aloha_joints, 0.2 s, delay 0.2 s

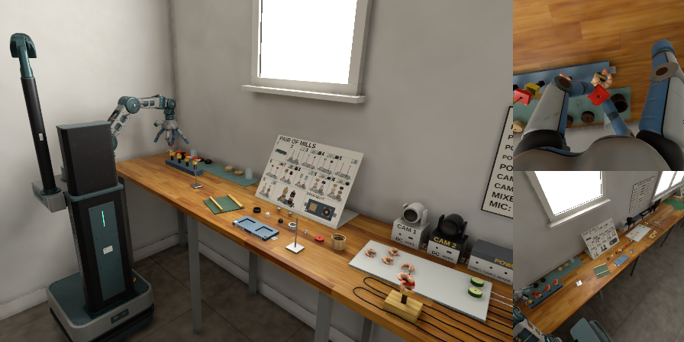R joints 87 -3 36 65 0 78 -28, 124 -636 1004, 0 0 -100, 58 -82 0, 28, tips 0 -24 156, 111 0 148, 0 23 157, -117 0 145. Torso joints 586. Base. Camera -1755 557 1558, 64 -70 -33, -73 -68 2
[1.514, -0.060, 0.635, 1.134, 0.001, 1.370, -0.497, 0.17, 0.000, -0.024, 0.156, 0.111, 0.000, 0.148, 0.000, 0.023, 0.157, -0.117, 0.000, 0.145, 0.586, 0.000, 0.000, 0.000]

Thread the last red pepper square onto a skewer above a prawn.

[1.512, -0.057, 0.654, 1.219, -0.001, 1.265, -0.497, 0.08, 0.000, -0.023, 0.156, 0.111, 0.000, 0.148, 0.000, 0.021, 0.155, -0.116, 0.000, 0.144, 0.586, 0.000, 0.000, 0.000]
